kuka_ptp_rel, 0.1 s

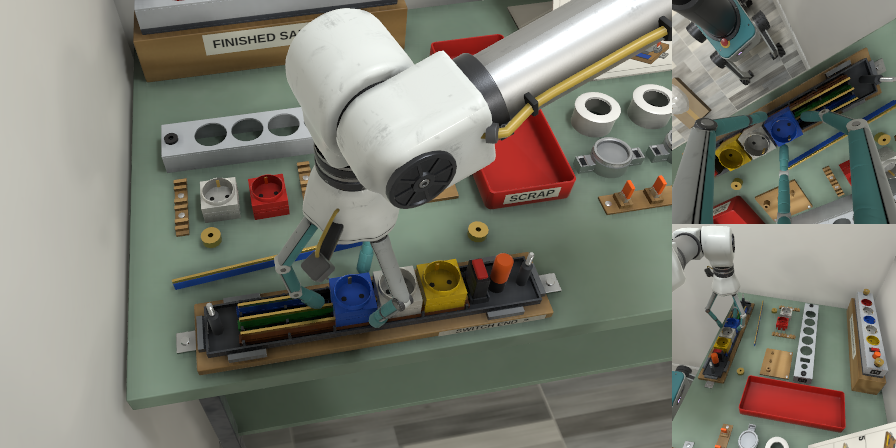R joints 119 21 -104 124 103 -74 75, 460 39 50, 0 0 -100, 91 41 0, 59, tips 0 -36 200, 31 18 200, -31 18 199. Torso joints 242. Camera 125 138 645, 58 -14 -80, -27 -96 -2

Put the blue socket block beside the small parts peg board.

GRIP(57.9)
SET_thumb({thumb_x 0.0, thumb_y 1.5, thumb_z 0.0})
SET_index({index_x -1.0, index_y 0.1, index_z 0.2})
SET_middle({middle_x 0.9, middle_y -0.4, middle_z 0.0})
